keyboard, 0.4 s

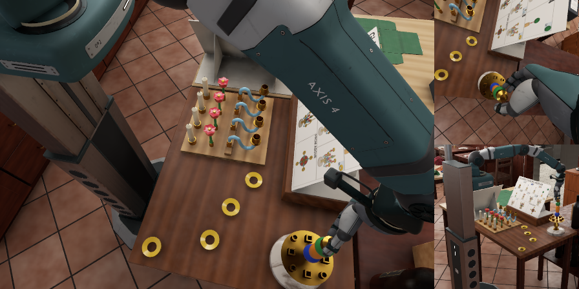R 191 506 90, -41 80 -44, 55 60 58, 41, tips 15 19 124, 21 75 126, 4 75 125. Base. Camera 799, -4 86 52, 100 5 0

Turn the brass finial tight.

> a2 w1 q47
